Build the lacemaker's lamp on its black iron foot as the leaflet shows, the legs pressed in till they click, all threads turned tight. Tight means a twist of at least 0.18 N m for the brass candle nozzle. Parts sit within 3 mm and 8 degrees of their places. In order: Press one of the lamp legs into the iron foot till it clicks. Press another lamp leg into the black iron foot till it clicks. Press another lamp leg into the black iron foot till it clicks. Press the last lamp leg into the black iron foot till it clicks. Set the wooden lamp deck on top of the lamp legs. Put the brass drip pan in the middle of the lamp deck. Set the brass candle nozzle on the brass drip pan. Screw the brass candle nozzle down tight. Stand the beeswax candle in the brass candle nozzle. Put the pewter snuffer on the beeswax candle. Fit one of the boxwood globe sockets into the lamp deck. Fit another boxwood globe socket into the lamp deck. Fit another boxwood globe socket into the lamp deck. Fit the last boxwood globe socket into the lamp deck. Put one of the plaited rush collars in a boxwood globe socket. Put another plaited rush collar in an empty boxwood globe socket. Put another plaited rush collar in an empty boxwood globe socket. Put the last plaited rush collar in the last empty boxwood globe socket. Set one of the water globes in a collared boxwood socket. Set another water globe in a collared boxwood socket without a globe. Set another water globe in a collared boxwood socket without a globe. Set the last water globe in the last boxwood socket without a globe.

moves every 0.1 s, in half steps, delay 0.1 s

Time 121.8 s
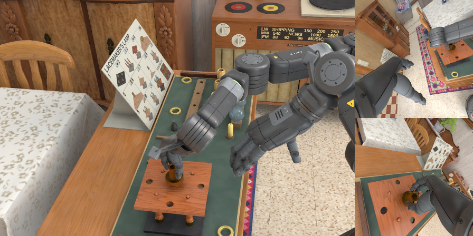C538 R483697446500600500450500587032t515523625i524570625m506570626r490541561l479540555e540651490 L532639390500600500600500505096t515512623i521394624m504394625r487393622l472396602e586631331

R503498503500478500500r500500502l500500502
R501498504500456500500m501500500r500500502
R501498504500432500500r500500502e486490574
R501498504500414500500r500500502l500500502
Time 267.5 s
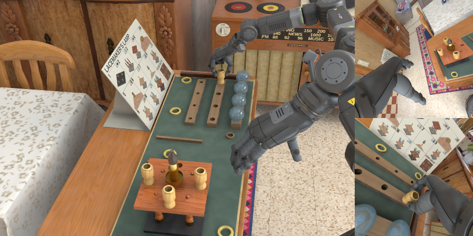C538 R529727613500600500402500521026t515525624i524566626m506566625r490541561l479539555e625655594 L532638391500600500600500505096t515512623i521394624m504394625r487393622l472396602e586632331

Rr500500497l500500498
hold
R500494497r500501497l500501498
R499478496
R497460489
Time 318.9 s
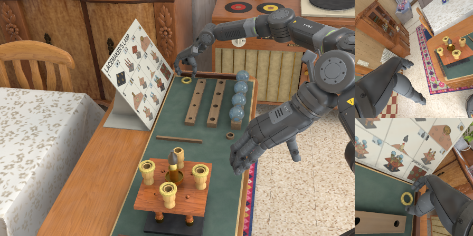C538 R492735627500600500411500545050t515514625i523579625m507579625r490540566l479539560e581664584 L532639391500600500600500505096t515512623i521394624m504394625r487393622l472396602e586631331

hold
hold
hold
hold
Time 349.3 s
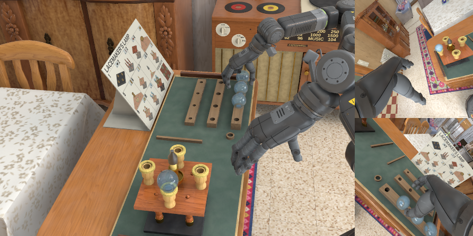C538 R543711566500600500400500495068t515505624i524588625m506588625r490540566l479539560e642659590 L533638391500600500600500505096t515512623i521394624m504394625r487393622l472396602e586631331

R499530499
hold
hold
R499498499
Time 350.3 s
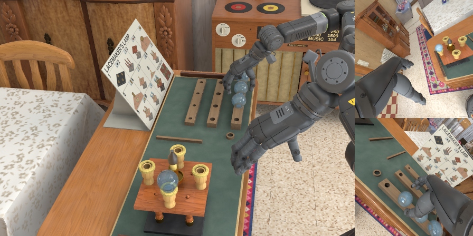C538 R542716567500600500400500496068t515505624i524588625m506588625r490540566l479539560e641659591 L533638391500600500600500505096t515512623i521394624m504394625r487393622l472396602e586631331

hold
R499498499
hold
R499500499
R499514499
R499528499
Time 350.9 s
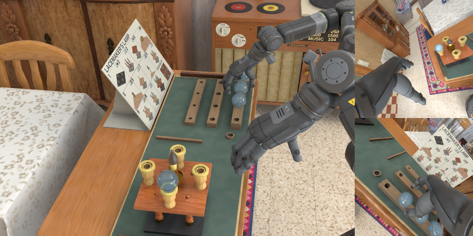C538 R542717567500600500400500496068t515505624i524588625m506588625r490540566l479539560e641659591 L533638391500600500600500505096t515512623i521394624m504394625r487393622l472396602e586631331

R499538499
R499538499
R499536499
R499532499
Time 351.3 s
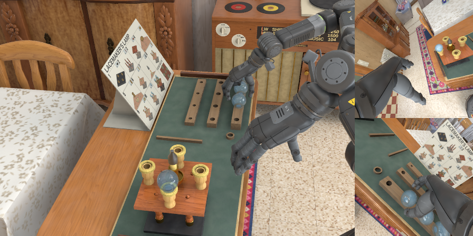C538 R542725567500600500400500495068t515505624i524588625m506588625r490540566l479539560e639658591 L533638391500600500600500505096t515512623i521394624m504394625r487393622l472396602e586631331

R499522499
R499508499501498501500
hold
hold
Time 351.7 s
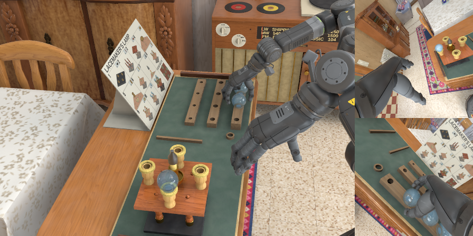C538 R542728567500600500400500495068t515505624i524588625m506588625r490540566l479539560e638658591 L533638391500600500600500505096t515512623i521394624m504394625r487393622l472396602e586631331

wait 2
Rt500505500i500495500m500495500
hold
Rt500505500i500495500m500495500
Rt500504500i500495500m500495500
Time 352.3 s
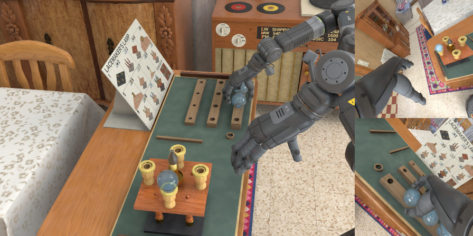C538 R542728567499600500400499495060t515509624i524583625m506584625r490540566l479539560e638658591 L533638391500600500600500505096t515512623i521394624m504394625r487393622l472396602e586631331

R499498499t500504500i500495500m500495500
Rt500504500i500495500m500495500
Rt500504500i500495500m500495500
Rt500499500i500499500m500495500
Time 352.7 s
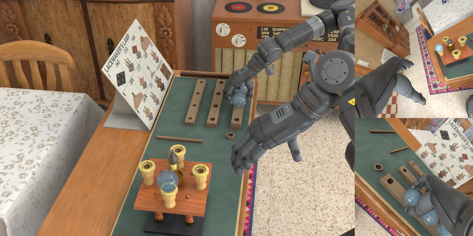C538 R542728567499600500400499495050t515513625i524578626m506578626r490540566l479539560e638658591 L533638391500600500600500505096t515512623i521394624m504394625r487393622l472396602e586631331

Rt500504500i499499500m500499500l500500499
Rt500509499i499497499m500498499r500500498l500500498
Rt500513498i499495499m500496498r500500497l501500497
hold
Rt501512499i500493500m500493499r500500497l501501497
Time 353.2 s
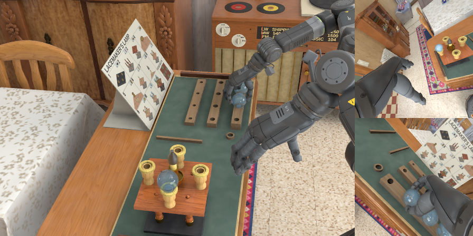C538 R542728567500600500400500495048t515515624i524578625m506578625r490540564l479539558e638658591 L533638391500600500600500505096t515512623i521394624m504394625r487393622l472396602e586631331

Rr500500497
Rl500500498
Ri499493499r500500497l500500498
hold
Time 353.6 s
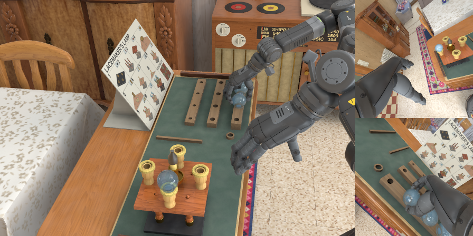C538 R542728567499600500400499495048t515514624i524577626m506577626r490540560l479539554e638658591 L533638391500600500600500505096t515512623i521394624m504394625r487393622l472396602e586631331

R499496499r500501497l500501498
R499478499e506508497
R500458497
R500434497i499494499r500501498l500501498
R499422493
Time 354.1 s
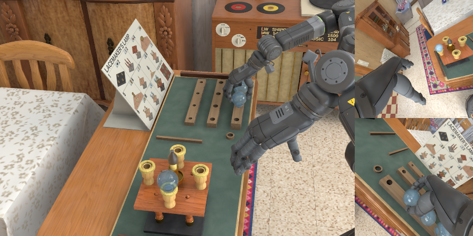C538 R542723566499600500400499495048t515514625i524577626m506577626r490541558l479540553e640659591 L532638391500600500600500505096t515512623i521394624m504394625r487393622l472396602e586631331

R482418470
R462424445501496499500r499502499l500501499
R445440419500494497500
R435454407500494497500
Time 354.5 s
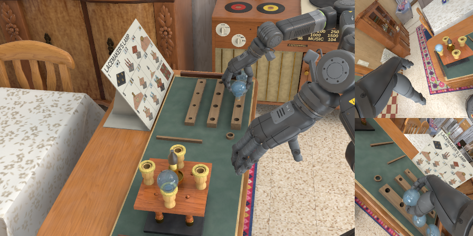C538 R538708560499600500400500493048t515514625i524577625m506577626r490542556l478542551e632657593 L533638391500600500600500505096t515512623i521394624m504394625r487393622l472396602e586631331

R432464401500494500500
R432466401501494501500
R435468401500494500500
R435466401500494500500e373468480
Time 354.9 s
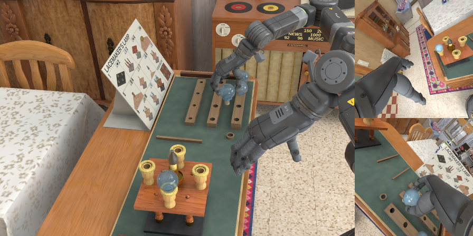C538 R525701541500600501401500489048t515514625i524577625m506577626r490543556l478542550e608653593 L532638391500600500600500505096t515512623i521394624m504394625r487393622l472396602e586631331

R434466399499494501500e374464470 Le504496499
R435466401499494501500e381464460
R437468402500494500500e386466450
R437464402501494501500
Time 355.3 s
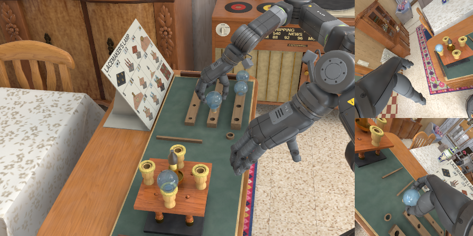C538 R512695522500600500401500485048t515514625i524577625m506577626r490543556l478542550e584646586 L532639391500600500600500505096t515512623i521394624m504394625r487393622l472396602e586631331

R437464402501494501500
R438466401500494500500
R438466401499494501500
R438466404499494501500e421472421
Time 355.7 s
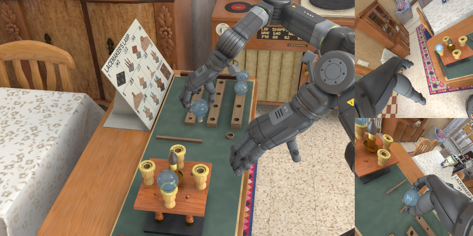C538 R500689503501600501402501481048t515514625i524577625m506577626r490543556l478542550e564640572 L532639391500600500600500505096t515512623i521394624m504394625r487393622l472396602e586631331

R438464404500494503500e427472415
R438464404501494501500e432474409
R438466404500494500500e438484407
R438466404499494501500e445484402
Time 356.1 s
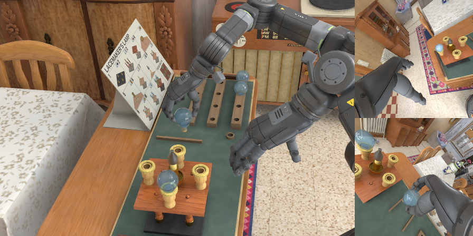C538 R487683484501600501403501477048t515514625i524577625m506577626r490543556l478542550e551636554 L532639391500600500600500505096t515512623i521394624m504394625r487393622l472396602e586631331

R438464404499494501500e452484398
R439466405500494503500e458486392
R438466407500492503500
R439472408500492503500
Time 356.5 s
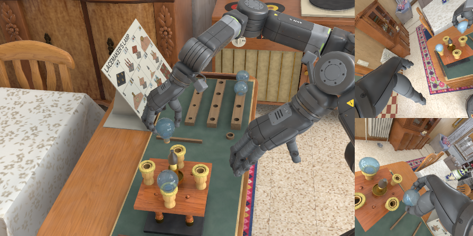C538 R474677465501600501404501473048t515514625i524577625m506577626r490543556l478542550e542633534 L532639390500600500600500505096t515512623i521394624m504394625r487393622l472396602e586631331

R446488418
R458508435
R475528466499498501500
R490534490
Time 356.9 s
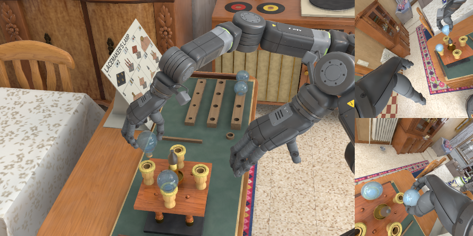C538 R464676449501600501405501470048t515514625i524577625m506577626r490543556l478542550e539636516 L532639390500600500600500505096t515512623i521394624m504394625r487393622l472396602e586631331

R501524504
R503508506
hold
hold
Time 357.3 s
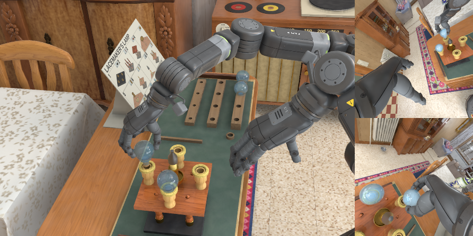C538 R464680449500600501405500469048t515514625i524577625m506577626r490543556l478542550e538638516 L532639391500600500600500505096t515512623i521394624m504394625r487393622l472396602e586631331

hold
hold
hold
R504496507
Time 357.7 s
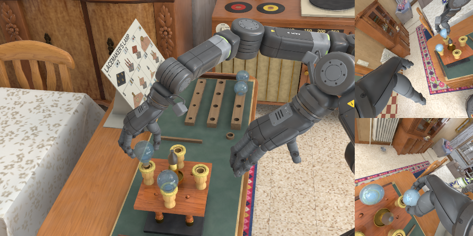C538 R464680448500600501405500469048t515514625i524577625m506577626r490543556l478542550e538638516 L532639390500600500600500505096t515512623i521394624m504394625r487393622l472396602e586631331

R507496507
hold
hold
hold
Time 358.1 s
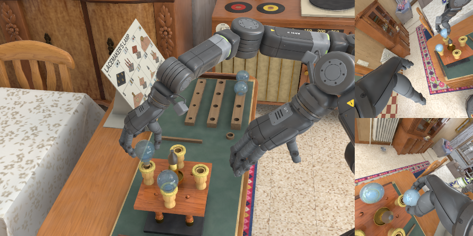C538 R464680449500600501405500469048t515514625i524577625m506577626r490543556l478542550e538638517 L532639390500600500600500505096t515512623i521394624m504394625r487393622l472396602e586631331

R501500501
R500502503
Rt500513498i500494499
R501500504
R503502503
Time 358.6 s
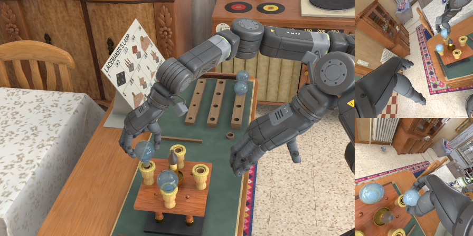C538 R464681449500600501405500469048t515514624i524577625m506577626r490543556l478542550e538638517 L532639390500600500600500505096t515512623i521394624m504394625r487393622l472396602e586631331

R503506503
R503506503
R503506503
hold
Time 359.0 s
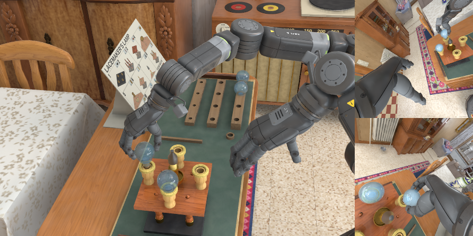C538 R464682449500600501405500469048t515514624i524577625m506577626r490543556l478542550e538639517 L532639390500600500600500505096t515512623i521394624m504394625r487393622l472396602e586631331

hold
hold
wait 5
R503506500e499496493
R503516500
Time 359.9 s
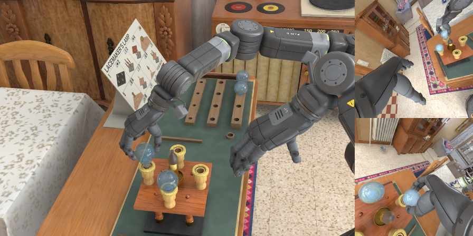C538 R464683449500600501405500469048t515514624i524577625m506577626r490543556l478542550e538639517 L532639390500600500600500505096t515512623i521394624m504394625r487393622l472396602e586631331

R504522501
R503522503
R503514503
hold
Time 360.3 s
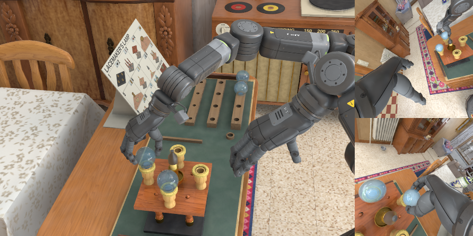C538 R464688449500600501405500469048t515514624i524577625m506577626r490543556l478542550e538640518 L532639390500600500600500505096t515512623i521394624m504394625r487393622l472396602e586631331

hold
Rt501509499i499496500m500495499
Rt500503500i500499500m500498500
Rt500499500i500501500m500501500
Rt500499500i500501500m500501500
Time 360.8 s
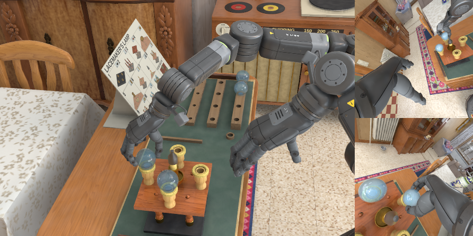C538 R464688449500600501405500469051t515513624i524578625m506578626r490543556l478542550e538640518 L532639390500600500600500505096t515512623i521394624m504394625r487393622l472396602e586631331

Rt500498500i500502500m500502500
Rt500498500i500502500m500503500
Rt500495500i500506500m500507500r500499501l500499501
Rt500494500i500508500m500508500r500499502l501497503
Rr500498506l500499504
Rr500499504l501498504
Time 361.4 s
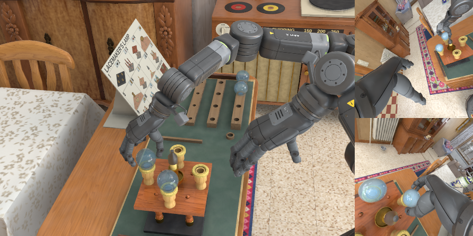C538 R464688449500600501405500469064t515507624i524585626m506586626r490542557l478540552e538640518 L532639390500600500600500505096t515512623i521394624m504394625r487393622l472396602e586631331

Ri499501500r501497504l501499505
Rr500498503l501499504
R503494503r500499503l500500504
R503478503r500500502l500500502
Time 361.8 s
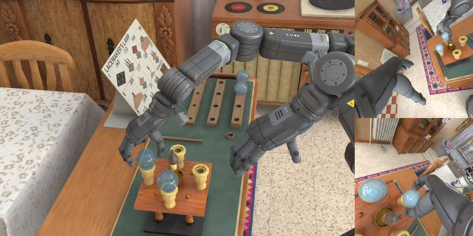C538 R464688449500600501405500469067t515505624i524587625m506587626r490539563l479539558e538640518 L532639390500600500600500505096t515512623i521394624m504394625r487393622l472396602e586631331

R501456501r500500502
R503430503r500501502
R507422510501502499500
R525440542500504500500
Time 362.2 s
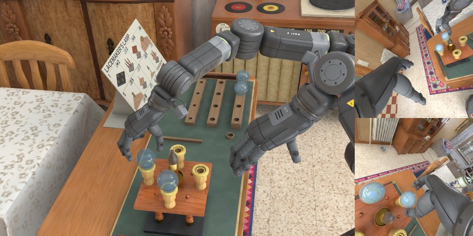C538 R464679449500600501405500469067t515505624i523587625m506587626r490540565l478539559e539636517 L532639390500600500600500505096t515512623i521394624m504394625r487393622l472396602e586631331

R545472576500508500500e518476589
R561502603500510500500e525486619
R565518608499512499500e532494617
R565528608499512499500e538504612
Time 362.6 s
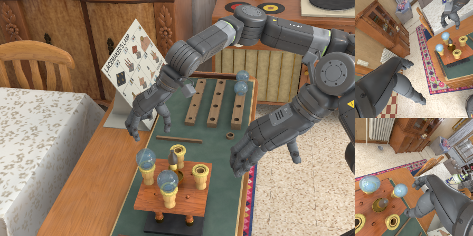C538 R473674463500600501403500475067t515505624i523587625m506587626r490540566l478539559e543632537 L532639390500600500600500505096t515512623i521394624m504394625r487393622l472396602e586631331

R563530603500512500500
R563532603501510499500
R563530603501510499500
R565530605500512497500
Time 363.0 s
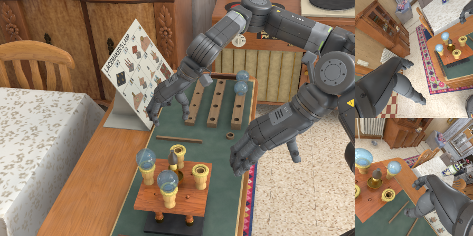C538 R484680483500600501402500482067t515505624i523587625m506587626r490540566l478539559e553635557 L532639390500600500600500505096t515512623i521394624m504394625r487393622l472396602e586631331

R565530605501512499500e568516588
R565530605501512499500e573516582
R563528603500510500500
R562528602499510499500
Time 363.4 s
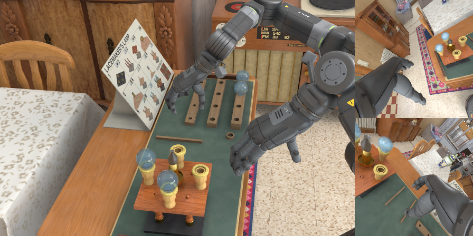C538 R497686503500600501400500490067t515505624i523587625m506587626r490540566l478539559e567639574 L532639391500600500600500505096t515512623i521394624m504394625r487393622l472396602e586631331

R563528603499510499500
R563528603501512499500
R563528603501512499500
R562528602501512499500
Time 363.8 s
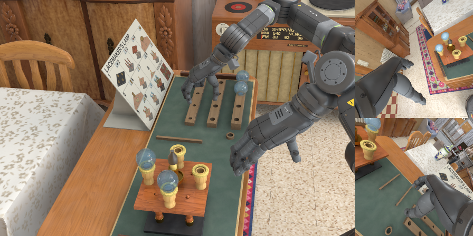C538 R508692523500600500400500498067t515505624i523587625m506587626r490540566l478539559e586646587 L532639391500600500600500505096t515512623i521394624m504394625r487393622l472396602e586631331

R562528602500510500500
R562528602500510500500
R562528602500510500500
R561528601501512499500
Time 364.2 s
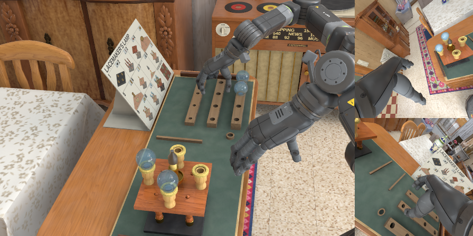C538 R521698544500600500400500505067t515505624i523587625m506587626r490540566l478539559e609653593 L532638391500600500600500505096t515512623i521394624m504394625r487393622l472396602e586631331

R561528601501512499500
R562528599500512500500e610532492
R562528602500512500500
R561528601500510500500
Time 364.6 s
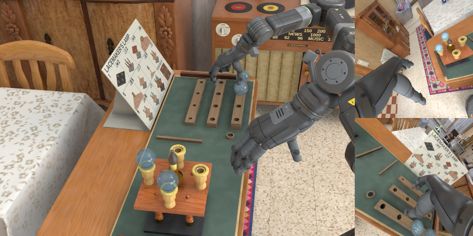C538 R533703563500600500401500513067t515505624i523587625m506587626r490540566l478539559e631659593 L532638391500600500600500505096t515512623i521394624m504394625r487393622l472396602e586631331

R559530599501510499500
R555532592500510500500e578518476
R546534581500510500500e561514479
R531538554e538512485
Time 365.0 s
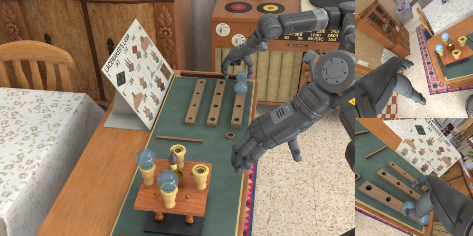C538 R544710583500600500402500519067t515505624i523587625m506587626r490540566l478539559e647662588 L533638391500600500600500505096t515512623i521394624m504394625r487393622l472396602e586631331

R514538525
R501524504
R499512499
hold
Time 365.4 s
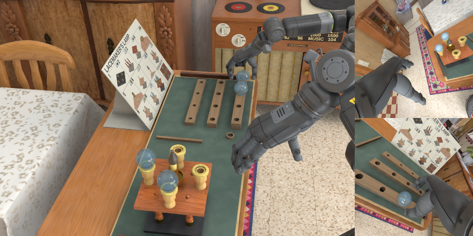C538 R547716588500600500402500521067t515505624i523587625m506587626r490540566l478539559e649662587 L533638391500600500600500505096t515512623i521394624m504394625r487393622l472396602e586631331

hold
hold
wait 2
R494498497
R493500496
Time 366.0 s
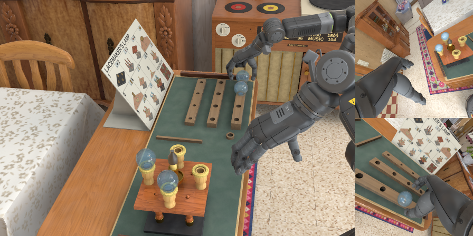C538 R547716588500600500402500521067t515505624i523587625m506587626r490540566l478539559e649662587 L533638391500600500600500505096t515512623i521394624m504394625r487393622l472396602e586631331

hold
hold
hold
R499512496
R499528496
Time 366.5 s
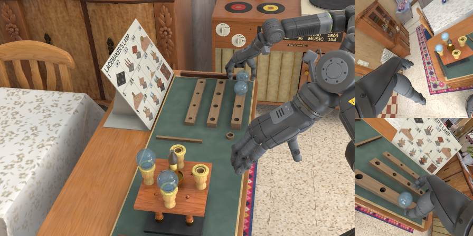C538 R547716587500600500402500521067t515505624i523587625m506587626r490540566l478539559e648662588 L533638391500600500600500505096t515512623i521394624m504394625r487393622l472396602e586631331

R499538496
R499540499
R499538499
R497532500
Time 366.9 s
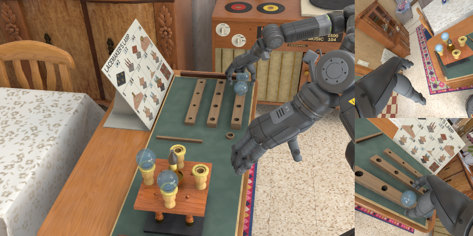C538 R547724587500600500402500521067t515505624i523587625m506587626r490540566l478539559e647662588 L533638391500600500600500505096t515512623i521394624m504394625r487393622l472396602e586631331

R497520500
hold
hold
hold
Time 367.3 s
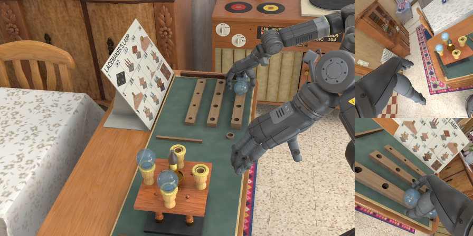C538 R546728587500600500402500521067t515505624i523587625m506587626r490540566l478539559e646661589 L533638391500600500600500505096t515512623i521394624m504394625r487393622l472396602e586631331

Rt500503500i500498500m500497500
Rt500505500i500495500m500495500
Rt500505500
Rt500505500i500495500m500495500
Rt500504500i500495500m500495500
